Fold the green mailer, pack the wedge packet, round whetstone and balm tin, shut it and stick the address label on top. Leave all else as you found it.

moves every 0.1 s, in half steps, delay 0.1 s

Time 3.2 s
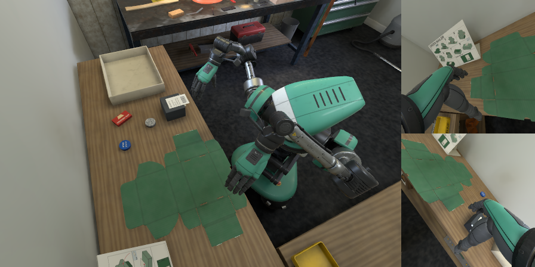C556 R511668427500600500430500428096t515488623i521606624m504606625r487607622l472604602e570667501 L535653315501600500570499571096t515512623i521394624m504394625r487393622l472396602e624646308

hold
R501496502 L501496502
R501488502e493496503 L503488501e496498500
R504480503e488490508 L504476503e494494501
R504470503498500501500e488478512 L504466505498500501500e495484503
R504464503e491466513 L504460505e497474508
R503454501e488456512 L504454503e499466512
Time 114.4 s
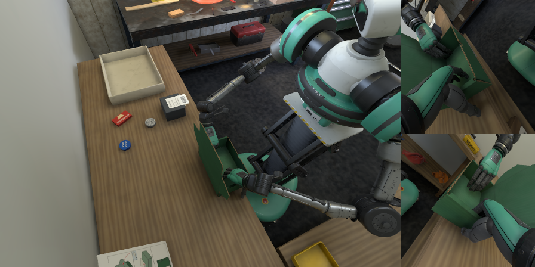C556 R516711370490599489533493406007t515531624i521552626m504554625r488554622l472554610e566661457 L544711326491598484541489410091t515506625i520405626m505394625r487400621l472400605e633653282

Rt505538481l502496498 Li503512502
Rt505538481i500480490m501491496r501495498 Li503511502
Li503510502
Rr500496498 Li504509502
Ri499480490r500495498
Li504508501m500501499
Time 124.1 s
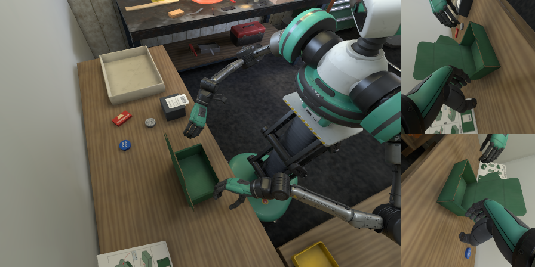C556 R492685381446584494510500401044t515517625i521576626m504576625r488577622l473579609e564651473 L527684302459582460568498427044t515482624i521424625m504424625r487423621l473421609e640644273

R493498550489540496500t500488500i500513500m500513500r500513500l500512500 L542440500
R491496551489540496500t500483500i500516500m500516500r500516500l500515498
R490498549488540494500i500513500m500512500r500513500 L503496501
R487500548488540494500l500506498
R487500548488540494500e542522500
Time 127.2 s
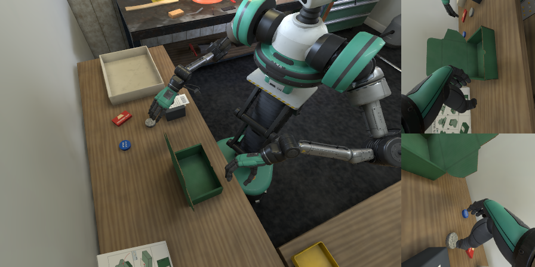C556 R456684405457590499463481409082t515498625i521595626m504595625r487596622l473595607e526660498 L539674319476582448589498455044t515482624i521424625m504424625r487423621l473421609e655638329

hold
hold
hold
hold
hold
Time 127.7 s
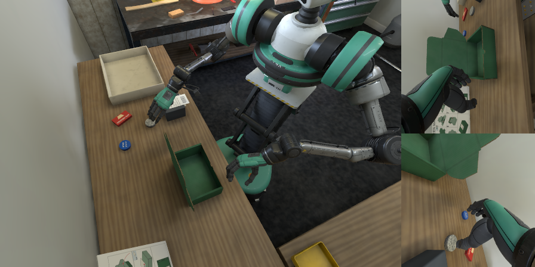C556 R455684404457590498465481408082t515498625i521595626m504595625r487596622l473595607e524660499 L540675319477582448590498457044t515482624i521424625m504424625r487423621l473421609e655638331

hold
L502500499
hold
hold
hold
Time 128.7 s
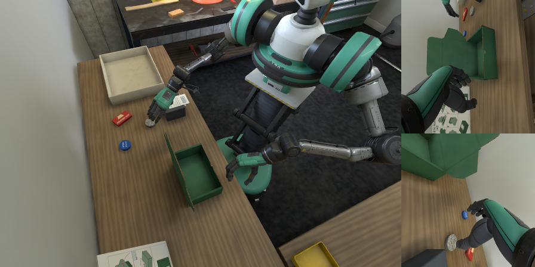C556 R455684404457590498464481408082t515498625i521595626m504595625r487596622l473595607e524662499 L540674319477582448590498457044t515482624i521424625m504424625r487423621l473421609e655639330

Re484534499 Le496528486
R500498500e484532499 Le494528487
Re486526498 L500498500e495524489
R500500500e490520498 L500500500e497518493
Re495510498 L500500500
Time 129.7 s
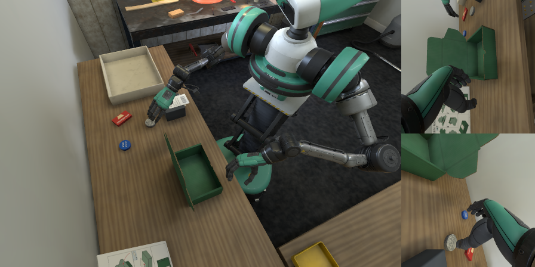C556 R455684404457590498465481408082t515498625i521595626m504595625r487596622l473595607e519671498 L539674319477582448590498457044t515482624i521424625m504424625r487423621l473421609e654647327

R480502505496514497500
R462504509495530494500
R450504511491538491500
R450506511491538491500
R449504513492538493500
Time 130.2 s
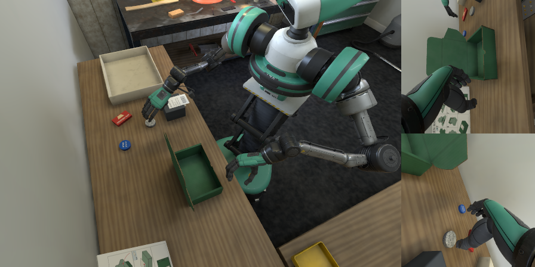C556 R448685406461592502447479418082t515498625i521595626m504595625r487596622l473595607e519673494 L539674319477582448590498457044t515482624i521424625m504424625r487423621l473421609e654647327

R449504513492540493500
R449504513492540493500
R450504511492538493500
R450504511492538493500
R451502512492538493500
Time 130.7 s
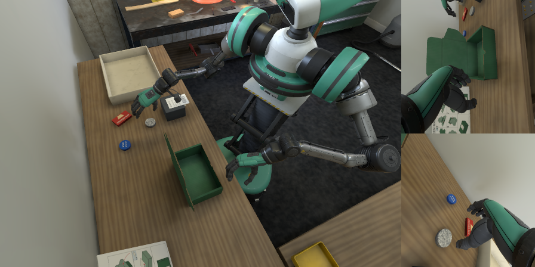C556 R437686409469595506424479439082t515498625i521595626m504595625r487596622l473595607e518676483 L539674319477582448590498457044t515482624i521424625m504424625r487423621l473421609e654647327

R449504513492538493500
R449504513492538493500
R449504513494538492500
R449502513492538493500
R447502514492538493500
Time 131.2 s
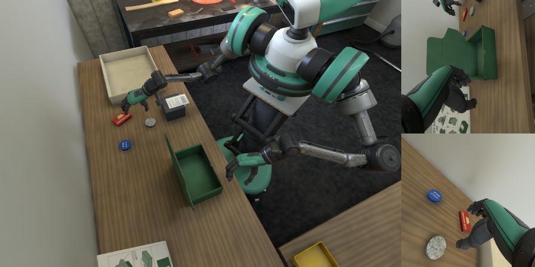C556 R423688413480598509406483472082t515498625i521595626m504595625r487596622l473595607e513676471 L539674319477582448590498457044t515482624i521424625m504424625r487423621l473421609e654647327

R448504516492538493500
R450504515492540493500
R450504515492540493500
R449502513492538493500
R450504515492538493500
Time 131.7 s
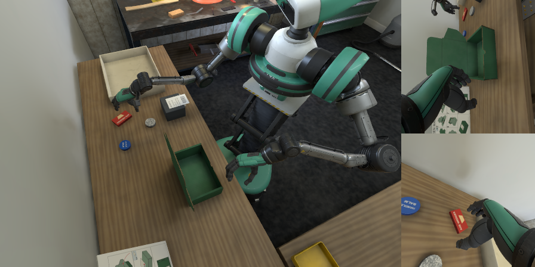C556 R411690416490599507401489506082t515498625i521595626m504595625r487596622l473595607e507671460 L539674319477582448590498457044t515482624i521424625m504424625r487423621l473421609e654647327

R450504515492538493500
R448506516492538493500
R448512516492538493500
R454524515492534493500
R471550509496522495500
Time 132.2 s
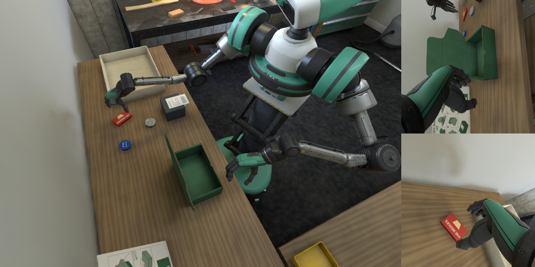C556 R398692419499600501408498538082t515498625i521595626m504595625r487596622l473595607e497661449 L539674319477582448590498457044t515482624i521424625m504424625r487423621l473421609e654647327

R487566506499510498500
R499554503
hold
hold
hold
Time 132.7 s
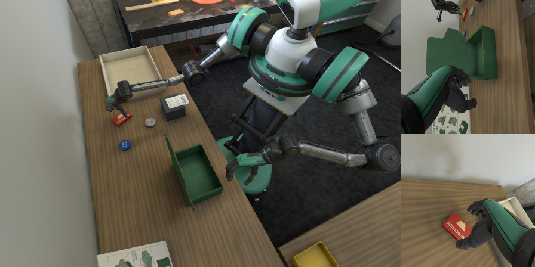C556 R396702420501600500411500545082t515498625i521595626m504595625r487596622l473595607e495657447 L539675319477582448590498457044t515482624i521424625m504424625r487423621l473421609e654647327

hold
R504524498500494500500t500503500i500497500m500498500r500497500l499499501
R505548497500488500500
R506556499500490500500t501500500i500502500m501500500
R503542501t500507501i500499500m500498500
R500530500t500501500i500500499m500499500
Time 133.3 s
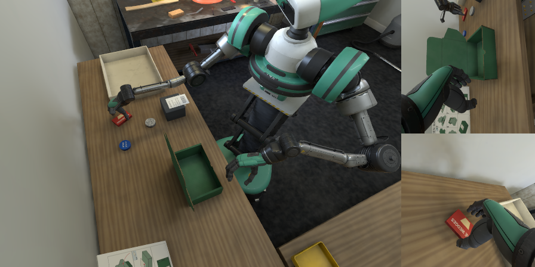C556 R397709420500600500408500540078t515501625i521593626m504593625r488593622l472594607e496659448 L539675319477582448590498457044t515482624i521424625m504424625r487423621l473421609e654647327

R500522500t500505500i500498500
Rt500513500i500494501m500496500
Rt500498500i500499500m500500499
Rt500496500m500501500
Rt500491499m500502500
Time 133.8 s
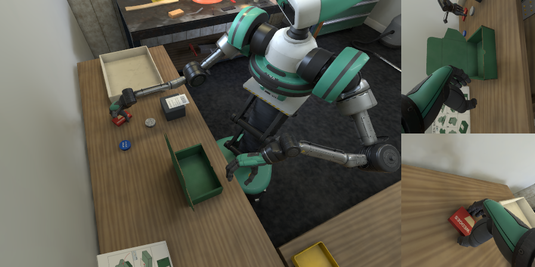C556 R397714420500600500408500540067t515508625i521590626m504590625r488593622l472594607e496659447 L540674319477582448590498457044t515482624i521424625m504424625r487423621l473421609e654647327

R500504500t500493499
Rt500495499
Rt500499500
Rt500505500i500495500m500495500r500496500l501490502
R500500500t500506500
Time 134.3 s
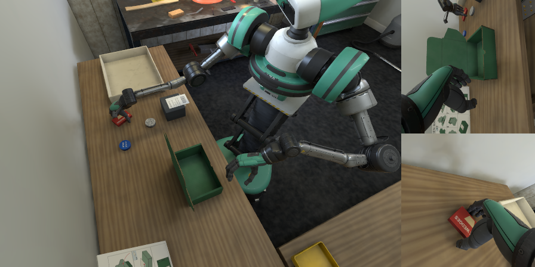C556 R397714420500600500408500540078t515499624i521592625m504592625r488593622l472594607e496659447 L539675319477582448590498457044t515482624i521424625m504424625r487423621l473421609e654647327

R500498500
Rt500506500i500495500m500495500r500496500l500495500
Rt500506500i500495500m500495500r500496500l499496500
Rt500505500i500495500m500495500r500496500l499496500
Rt500505500i500495500m500495500r500496500l500496500
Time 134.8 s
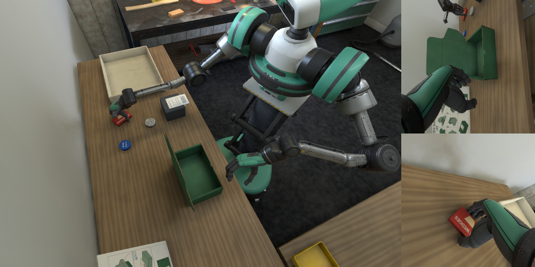C556 R397714420500600500408500540062t515508624i521584625m504585625r488587622l473581609e496659447 L539675319477582448590498457044t515482624i521424625m504424625r487423621l473421609e654647327

Rt500505500i500495500m500495500r500495500l500495500
Rt500505500i500495500m500495500l500495500
Rt500499500i500501500m500495500r500495500l500495500
Rt500499500i500501500m500495500r500495500l500495500
Rm500495500r500495500l500495500
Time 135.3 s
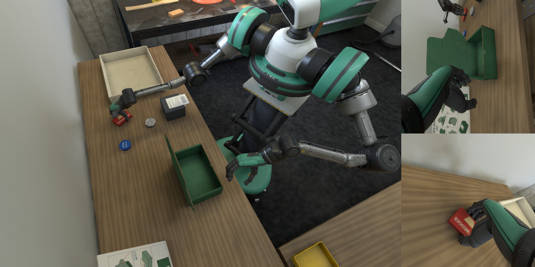C556 R397714420500600500408500540055t515510624i521582626m504578625r488581622l472575609e496659447 L539674319477582448590498457044t515482624i521424625m504424625r487423621l473421609e654647327

Rt500505500i500498500m500501500r500495500l500503500
Rt501512500i500495500m500500499
R500492500t501518498i499492499m500499499
R500478500t501517498i499491499m500495499
R500458500t501516498i499489499m500493499r500499500l500499500
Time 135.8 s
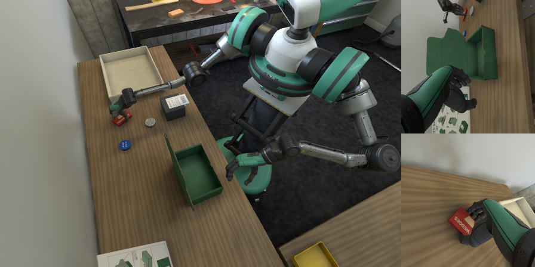C556 R397713420500600500408500540052t515513624i521582625m504578625r488575622l473576609e496659447 L539675319477582448590498457044t515482624i521424625m504424625r487423621l473421609e654647327

R500438500m500492499r500498499
R501442502
R500466500i500489499
hold
hold
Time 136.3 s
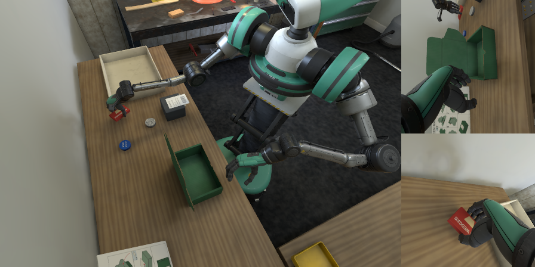C556 R397703420500600500408500540051t515513624i521581625m503577625r488573621l473575609e496659448 L539674319477582448590498457044t515482624i521424625m504424625r487423621l473421609e654647327

hold
R544488486500492500500 L498498472
R589476473500484500500t500517498i500490499m501494499 L496498444
R616472465500480500500e569576534 L496498427
R616470465500480500500 L499498432
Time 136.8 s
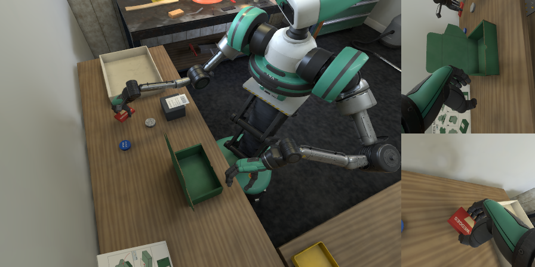C556 R407700417500600500406500534051t515513624i521581625m504577625r488573621l473575609e501665450 L538674313477582448590498457044t515482624i521424625m504424625r487423621l473421609e653647326

R615472463499478498500 L498498454
R614472466499478498500
R612472466501480497500
R615472467501480497500
R614472466501480497500e539522521
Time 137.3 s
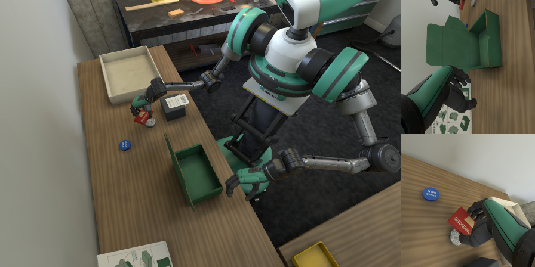C556 R435693408499600500401499517051t515513624i521581625m504577625r488574621l473575609e517678456 L538674305477582448590498457044t515482624i521424625m504424625r487423621l473421609e652646325

R614474466501480497500e526514532
R612474460501478497500e521510525
R609476455499478498500e525510506
R602482440499478498500e512506497
R596490428499478498500e498500490
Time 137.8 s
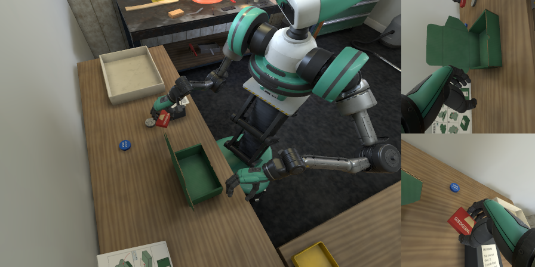C556 R462686398500600500400500499051t515513624i521581625m504577625r488574621l473575609e525682461 L538674305477582448590498457044t515482624i521424625m504424625r487423621l473421609e652646325

R586494415502476499500e492494477
R579500409502476499500e483490468
R572502404500476500500e481486460
R572506404499476498500e476484458
R571504402499476498500e487484449
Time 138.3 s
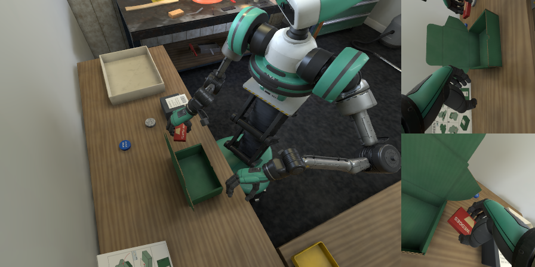C556 R482686376499600501402500479051t515513624i521581625m504577625r488574621l473575609e522680455 L538674305477582448590498457044t515482624i521424625m504424625r487423621l473421609e652646325

R570504405499478498500e501486442
R569502403499478498500
R567506404500478500500
R551516403498480501500
R530532406498484501500
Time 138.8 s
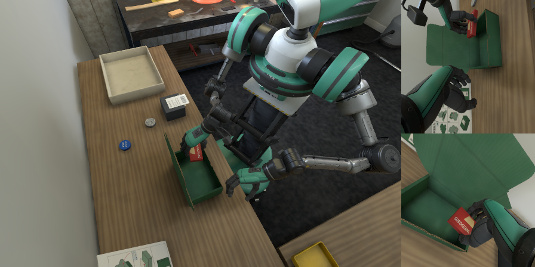C556 R499687352500600501408500461051t515513624i521581625m504577625r488574621l473575609e523676440 L538674305477582448590498457044t515482624i521424625m504424625r487423621l473421609e652646325

R503552423e504484463
R487572444e484484481
R483584473e484494503
R489584492497500499500
R496570502
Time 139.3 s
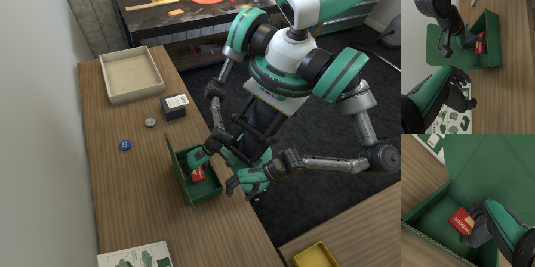C556 R500703337500600501410500456051t515513624i521581625m504577625r488574621l473575609e523672431 L538674305477582448590498457044t515482624i521424625m504424625r487423621l473421609e652646325

R499550503
R498524501
hold
hold
hold
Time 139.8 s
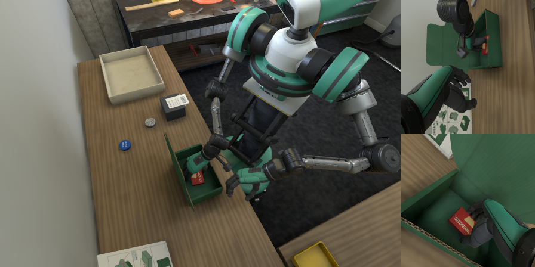C556 R500712337500600500410500456051t515513624i521581625m504577625r488574621l473575609e524674433 L538674305477582448590498457044t515482624i521424625m504424625r487423621l473421609e652646325

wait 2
Rt500508499i500495499m500496499r500500501
Rt499500500i500499500m500499500r500499500
Rt500499500i500501500m500501500r500501500l500501500
Rt500499500i500502500m500502500r500502499l500502500
Rt500499500i500503500m500503500r500503500l500503500
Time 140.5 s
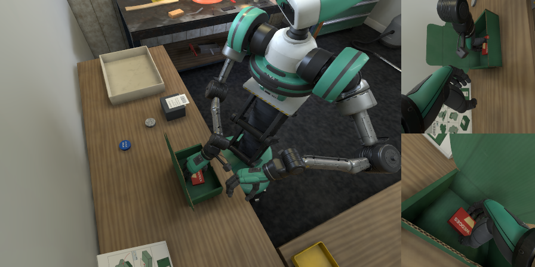C556 R500711337500600500410500456055t514510624i521582625m504578626r488574622l473575609e524674434 L538674305477582448590498457044t515482624i521424625m504424625r487423621l473421609e652646325

Rt500498500i500503500m500503500r500504500l500504500
Rt500494500i500508500m500510500r500513500l500512500
Rt501495500i500505500r500512500l500509500
hold
Rm500502500l500503499
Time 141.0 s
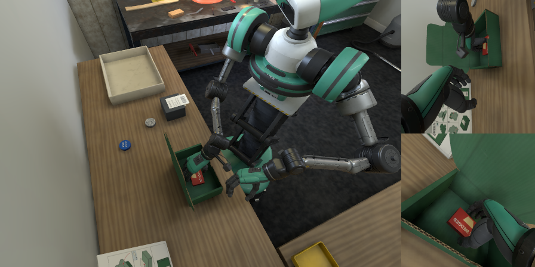C556 R500711337500600500410500456067t514506624i522589625m504587626r488585621l473587610e524674434 L538674305477582448590498457044t515482624i521424625m504424625r487423621l473421609e652646325

Rr500501500l500502500
hold
R501478502t500501500l500501500
R500436500
R504404509
R514396524
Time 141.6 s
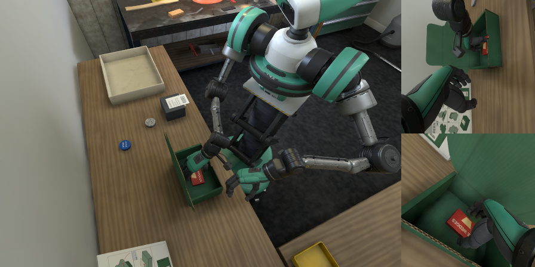C556 R500707337500600500410500456069t515505624i522589625m504589626r487588621l473590609e524673433 L538674305477582448590498457044t515482624i521424625m504424625r487423621l473421609e652646325

R513414551e481502520
R499436578502496499500e461504549
R477462597502494499500e444504578
R451480603502492499500e446504592
R438492603502492499500
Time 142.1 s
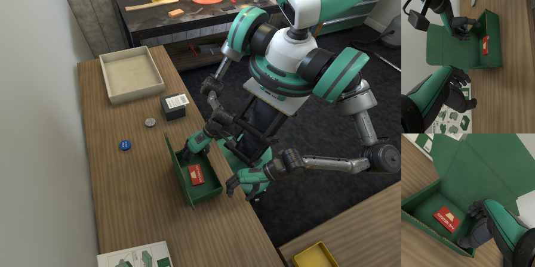C556 R501688348500600500411500454068t515505624i522589625m504589626r487589621l473590609e516673441 L538674305477582448590498457044t515482624i521424625m504424625r487423621l473421609e652646325

R433496601502490499500
R433498601502490499500
R432496599502490499500
R432496599502492499500
R432496599500492500500
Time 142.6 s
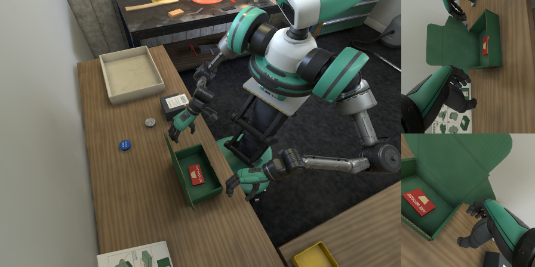C556 R485686374500600500415500448068t515505624i522589625m504589626r487589621l473590609e509673467 L538674305477582448590498457044t515482624i521424625m504424625r487423621l473421609e652646325

R432496599500492500500
R431496597500490500500
R427500592502490499500
R419504585502490499500
R407510571500492500500
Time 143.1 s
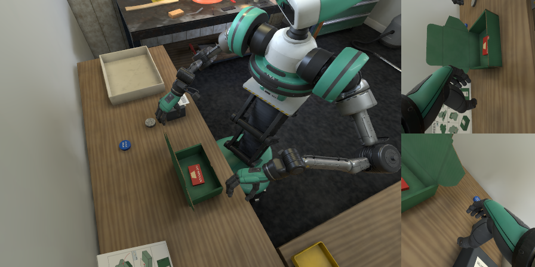C556 R468685398500600500419500441068t515505624i522589625m504589626r487589621l473590609e508666492 L538674305477582448590498457044t515482624i521424625m504424625r487423621l473421609e652646325

R399518553500492500500
R395528535500492500500
R399540521500492500500
R421556511501494502500
R458574505
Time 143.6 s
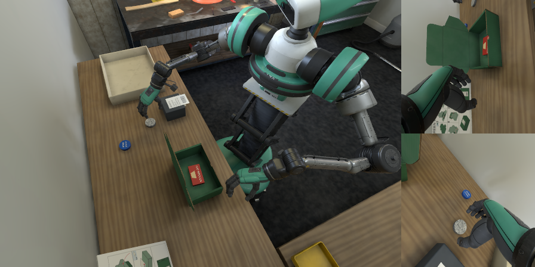C556 R445689412501600500424501435068t515505624i522589625m504589626r487589621l473590609e505661498 L538674305477582448590498457044t515482624i521424625m504424625r487423621l473421609e652646325

R487568500
R502540499
R502510499
hold
hold
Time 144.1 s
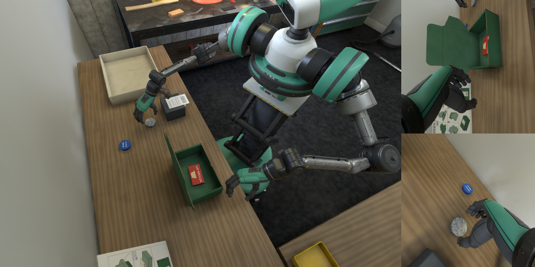C556 R436702414500600500426500433068t515505624i522589625m504589626r487589621l473590609e506663496 L538674305477582448590498457044t515482624i521424625m504424625r487423621l473421609e652646325

R504526498t500497500i499502500m500503500r500503500l500503499
R505548497500502500500t500496500i499504500m500504500r500504500l500504499
R505556497r500504500
R502540499i500502500
R502530499
